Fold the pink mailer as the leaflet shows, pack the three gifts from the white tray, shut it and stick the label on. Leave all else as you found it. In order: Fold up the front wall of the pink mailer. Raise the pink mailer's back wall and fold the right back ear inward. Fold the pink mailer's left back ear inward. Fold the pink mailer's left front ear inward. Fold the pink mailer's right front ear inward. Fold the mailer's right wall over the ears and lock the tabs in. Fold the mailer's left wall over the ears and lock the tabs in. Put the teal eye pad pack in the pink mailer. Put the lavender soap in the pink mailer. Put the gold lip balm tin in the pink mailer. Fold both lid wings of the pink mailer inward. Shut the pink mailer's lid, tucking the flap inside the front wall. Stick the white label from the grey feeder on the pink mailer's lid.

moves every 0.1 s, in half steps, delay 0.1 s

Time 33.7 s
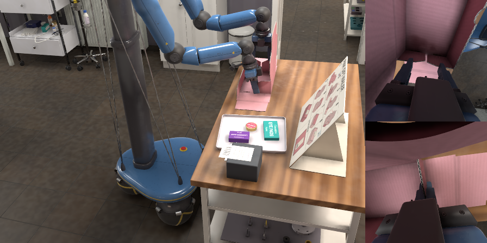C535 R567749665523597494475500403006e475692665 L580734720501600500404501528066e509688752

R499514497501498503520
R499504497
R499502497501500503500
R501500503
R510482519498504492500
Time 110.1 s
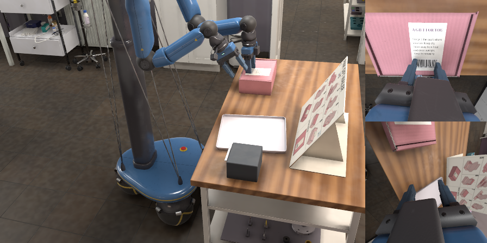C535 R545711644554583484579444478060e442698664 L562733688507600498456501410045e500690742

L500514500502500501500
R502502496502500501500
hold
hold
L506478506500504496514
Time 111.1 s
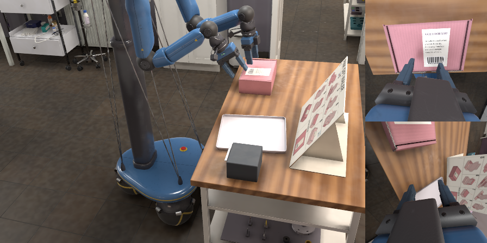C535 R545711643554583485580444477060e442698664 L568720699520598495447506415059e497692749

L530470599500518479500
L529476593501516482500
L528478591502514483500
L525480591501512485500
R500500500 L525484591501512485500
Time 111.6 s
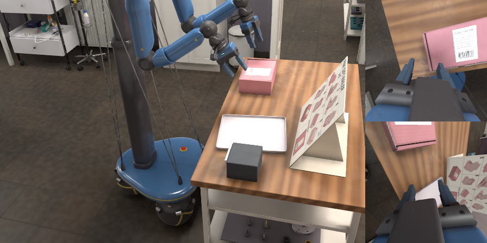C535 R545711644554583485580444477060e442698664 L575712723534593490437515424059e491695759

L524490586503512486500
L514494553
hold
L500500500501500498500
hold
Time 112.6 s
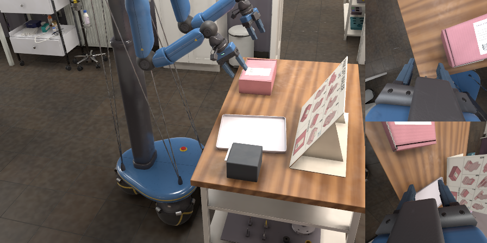C535 R545711644554583485580444477060e442698664 L580710740542590488433522429059e487696764

hold
hold
L500498500
hold
hold
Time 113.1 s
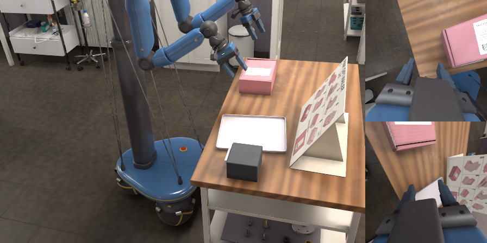C535 R545711644554583485580444477060e442698664 L580710740542590488433522429059e487696764

L500500500
hold
hold
hold
hold
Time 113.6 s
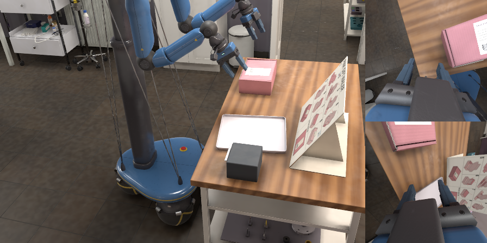C535 R545711644554583485580444477060e442698664 L580710740542590488433522429059e487696764

done
